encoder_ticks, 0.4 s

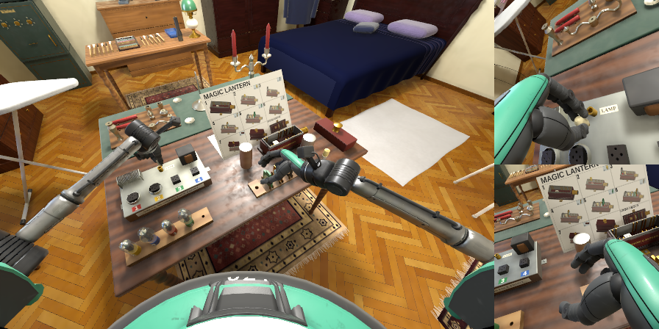R joints 17 55 -44 125 36 -36 78, 401 -67 208, 1 74 -67, 100 -2 -1, 52, tips 15 13 124, 24 80 125, 6 80 125, -10 40 66, -21 39 60. L joints 27 42 -34 96 13 -86 77, 510 316 143, 2 -2 -100, -66 -75 0, 7, tips 15 -33 124, 24 -54 126, 7 -57 126, -10 -43 56, -22 -42 51. Torso joints 369. Base. Head 0 50. Camera 75 -21 643, 63 1 -78, 0 -100 -1
2240,2677,1546,3467,2454,1640,2930,52,15,13,124,24,80,125,6,80,125,-10,40,66,-21,39,60,2352,2528,1666,3140,2201,1075,2929,7,15,-33,124,24,-54,126,7,-57,126,-10,-43,56,-22,-42,51,369,0,0,2048,2047,2616

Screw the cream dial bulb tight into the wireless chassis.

2240,2678,1547,3469,2455,1639,2931,52,15,13,124,24,80,125,6,80,125,-10,40,66,-21,40,59,2501,2367,1674,2871,2102,893,3152,0,14,-44,121,23,-51,125,6,-50,123,-11,-42,56,-22,-42,51,368,0,0,2048,2047,2616
